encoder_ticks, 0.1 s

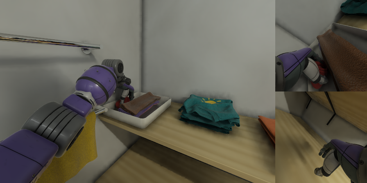R joints -8 13 31 137 37 -62 -11, 343 -329 882, 26 0 -97, 97 0 26, 44, tips 15 17 124, 24 76 125, 7 76 125, -10 40 66. L joints 112 10 -34 35 38 -80 -14, 733 177 1171, 7 16 -98, -93 37 0, 49, tips 15 -15 126, 21 -79 127, 4 -79 127, -13 -73 124. Torso joints 461. Base. Head 10 15. Camera 164 16 1397, 95 17 -26, 17 -99 0
1955,2200,2398,3607,2471,1348,1922,44,15,17,124,24,76,125,7,76,125,-10,40,66,3322,2164,1660,2447,2480,1142,1886,49,15,-15,126,21,-79,127,4,-79,127,-13,-73,124,461,0,0,2048,2161,2220

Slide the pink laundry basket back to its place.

1955,2200,2399,3607,2471,1348,1922,45,15,17,124,24,77,125,6,76,125,-10,40,66,3320,2164,1662,2447,2481,1150,1886,87,15,4,124,21,-98,125,4,-98,125,-12,-94,123,461,0,0,2048,2161,2220
